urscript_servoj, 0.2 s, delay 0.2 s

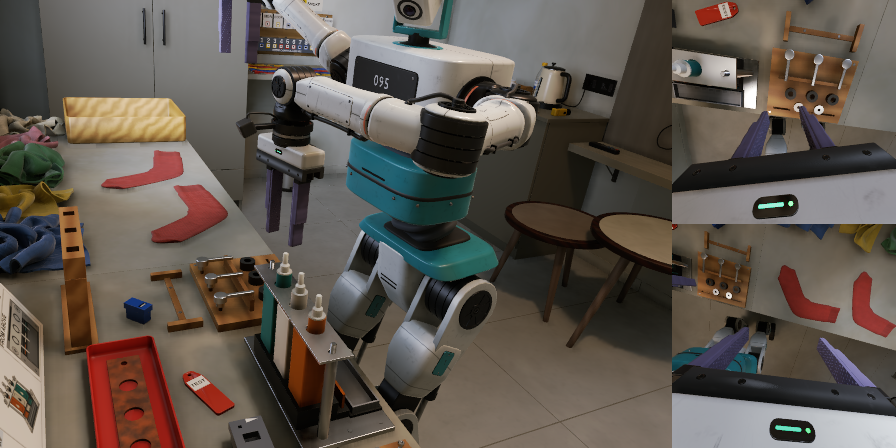R joints 148 57 -106 106 130 -113 53, 330 -282 1194, 0 0 -100, 0 -100 0, 128. L joints 94 31 -89 112 -86 92 -89, 393 90 939, 1 0 -100, 16 -99 0, 56. Torso joints 346. Base. Camera 844 889 1362, -53 -75 -40, -84 53 10
servoj([2.5842, 0.9890, -1.8549, 1.8468, 2.2690, -1.9670, 0.9217]) # right
rq_move(0) # right
servoj([1.6335, 0.5358, -1.5520, 1.9541, -1.5083, 1.5997, -1.5568]) # left
rq_move(143) # left
set_torso([0.346])
set_base([0.000, 0.000, 0.0000])

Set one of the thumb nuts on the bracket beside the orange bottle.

servoj([1.4803, 0.4062, -1.6675, 1.9255, -1.7033, 1.4717, -1.7218]) # left
